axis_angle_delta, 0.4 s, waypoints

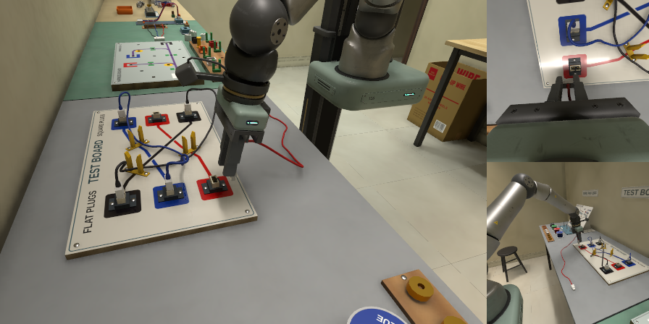R 419 -538 875, 0 -18 -98, -100 0 0, 21. Camera 823 -648 1172, -78 27 -57, 30 95 4

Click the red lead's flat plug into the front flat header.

position: -1.8 -2.7 -0.6; rotation: 1.00 0.01 -0.02 2.4; gripper: 1.1
